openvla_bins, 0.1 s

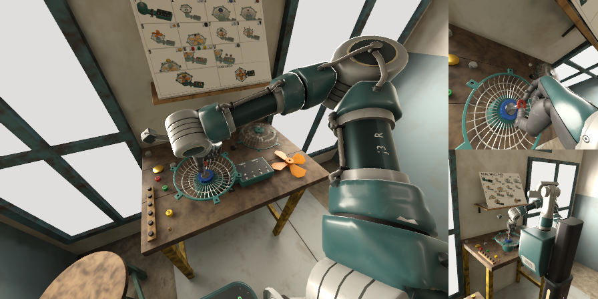R -63 50 490, 2 76 65, 16 -65 75, 9, tips 18 30 107, 18 62 108, 6 45 62, -10 43 56, -22 41 51. Base. Head -21 43. Camera 498, -2 -75 -66

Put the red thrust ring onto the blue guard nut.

128 129 128 128 128 128 0 128 128 128 128 128 128 128 128 128 128 128 128 128 128 128 128 128 128 128 128
